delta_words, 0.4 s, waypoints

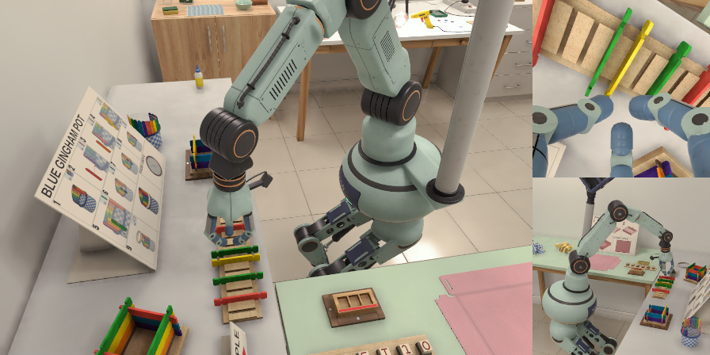R -74 567 458, -6 100 -5, 14 -4 -99, 15, tips 0 -16 146, 13 8 146, -13 8 146. Base. Camera 674, 0 66 75, 100 -1 0

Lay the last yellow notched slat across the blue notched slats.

R right 9 down 72 near 2 tipaway 3 ccw 2 tipright 3i500500500m500500500 B500500500
